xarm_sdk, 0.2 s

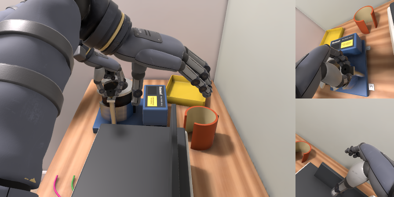R 569 -32 315, 22 14 -97, 97 5 22, 96, tips 15 -12 123, 21 106 124, 4 106 125, -13 107 122, -28 104 102. L 433 233 161, 0 -1 -100, -92 -38 0, 20, tips 15 -28 124, 24 -62 125, 6 -64 125, -10 -43 56, -22 -41 51. Base. Camera 515 -369 517, 5 84 -54, 100 -5 0
right.set_servo_cartesian([568.7, -31.9, 315.4, 166.9, -6.9, 94.7])
right.set_gripper_position(850)
right.move_thumb(15.0, -12.0, 123.1)
right.move_index(21.1, 105.6, 124.2)
right.move_middle(4.0, 106.3, 125.3)
right.move_ring(-12.5, 106.7, 121.6)
right.move_little(-28.1, 104.4, 102.2)
left.set_servo_cartesian([432.6, 233.2, 160.7, -180.0, -0.5, -67.6])
left.set_gripper_position(179)
left.move_thumb(14.6, -28.1, 124.3)
left.move_index(24.3, -62.3, 125.4)
left.move_middle(6.0, -64.2, 125.1)
left.move_ring(-9.6, -42.8, 55.9)
left.move_little(-21.6, -41.5, 51.2)
base.move(0.0, 0.0, 0.0)

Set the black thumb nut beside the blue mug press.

right.set_servo_cartesian([568.0, -31.7, 315.8, 166.9, -6.9, 94.7])
left.set_servo_cartesian([432.1, 234.1, 162.5, -180.1, 0.0, -59.6])
left.set_gripper_position(46)
left.move_thumb(15.7, -43.7, 120.0)
left.move_index(22.7, -52.9, 122.4)
left.move_middle(5.6, -55.7, 121.5)
left.move_ring(-9.7, -43.0, 55.7)
left.move_little(-21.0, -40.6, 51.9)
base.move(0.1, 0.0, 0.0)
